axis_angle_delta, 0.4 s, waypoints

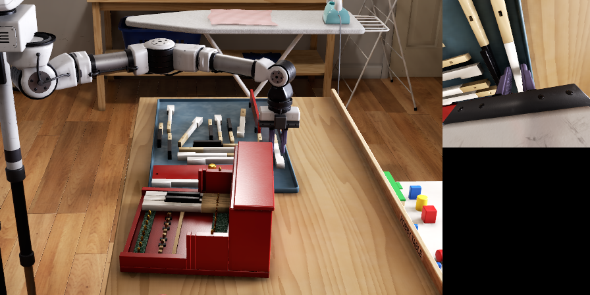R 909 -12 28, -1 -1 -100, 100 -3 -1, 20. Base. Camera 654 -1842 843, 5 91 -40, 100 -5 1

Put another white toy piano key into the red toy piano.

position: 0.0 0.0 0.0; gripper: 0.9
